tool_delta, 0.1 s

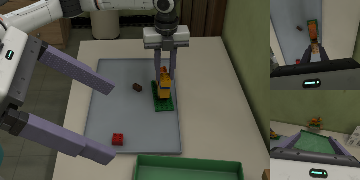R -53 334 343, 79 61 4, 6 0 -100, 128. L 77 646 840, 1 100 1, 100 -1 7, 30. Base. Camera 774, -2 64 77, 100 3 0

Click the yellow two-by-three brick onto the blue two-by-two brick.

R500500501 L500500512500500500491 B500500500
